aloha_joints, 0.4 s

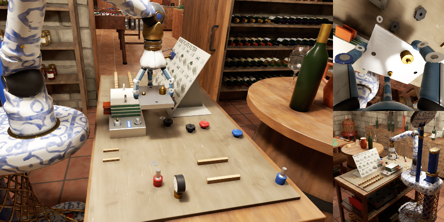R joints 54 23 66 107 -23 64 111, 468 -3 168, 1 1 -100, -1 -100 -1, 113, tips 0 -60 149, 58 30 147, -61 30 147. Torso joints 483. Base. Camera 332 -765 479, 22 87 -45, 97 -22 4
[0.947, 0.405, 1.154, 1.872, -0.407, 1.119, 1.936, 0.80, 0.000, -0.060, 0.149, 0.058, 0.030, 0.147, -0.061, 0.030, 0.147, 0.483, 0.000, 0.000, 0.000]

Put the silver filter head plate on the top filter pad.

[1.017, 0.177, 1.374, 2.015, -0.187, 1.093, 2.018, 0.69, 0.000, -0.049, 0.150, 0.012, 0.020, 0.142, -0.014, 0.019, 0.143, 0.483, 0.000, 0.000, 0.000]
